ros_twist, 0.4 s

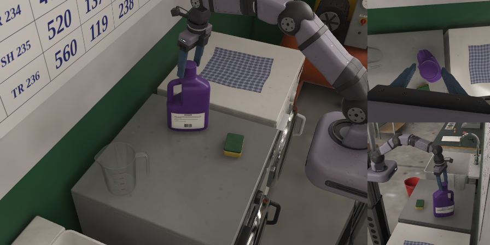R 631 -131 270, 16 -4 -99, -22 -97 0, 85. Camera 162 958 1053, 31 -69 -66, -91 -41 1

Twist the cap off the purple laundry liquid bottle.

twist: {linear: {x: 0.002, y: -0.001, z: -0.016}, angular: {x: 0.00, y: 0.00, z: 0.00}}
gripper: {position: 0.085}
